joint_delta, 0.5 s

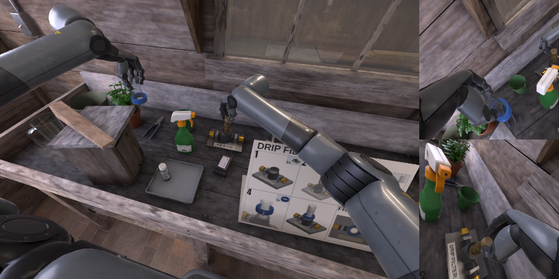R joints 69 14 -57 60 57 -56 11, 700 105 152, 1 0 -100, 71 70 1, 20, tips 17 28 123, 25 63 124, 6 65 124, -14 59 121. L joints 28 92 -16 105 84 -64 21, 591 433 325, 1 0 -100, -100 7 -1, 31, tips 16 -22 123, 26 -69 125, 6 -70 125, -14 -63 121. Torso joints 735. Base. Head 16 47. Camera 127 22 629, 66 19 -73, 28 -96 0

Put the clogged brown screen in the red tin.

R499581523599520449519485t501511498i500494498m500495499r500499500 L501500500502499499502485t502490499i500504499m500506498r500500500 B500500500
